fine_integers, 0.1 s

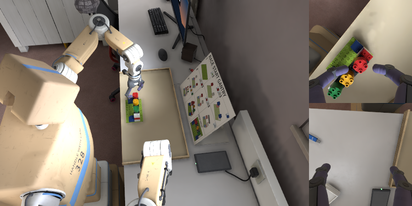R 390 -123 153, 0 0 -100, 0 100 0, 126, tips 0 -74 146, 0 74 147. L 320 406 106, -5 5 -100, 73 68 -1, 47, tips 0 32 132, 0 -32 133. Base. Camera 333 -420 1110, 7 59 -80, 99 -12 -1
38991,-12323,15318,-1,-31392,39,12610,0,-7440,14611,0,7365,14673,32031,40646,10577,-12229,-28243,-334,4690,0,3191,13198,0,-3159,13326,0,0,0

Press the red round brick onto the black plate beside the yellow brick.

38991,-12321,15306,-4,-31402,28,12610,0,-7436,14613,0,7360,14675,32083,41915,12611,-12293,-28387,-218,5311,0,3478,13421,0,-3426,13462,5,-5,-1
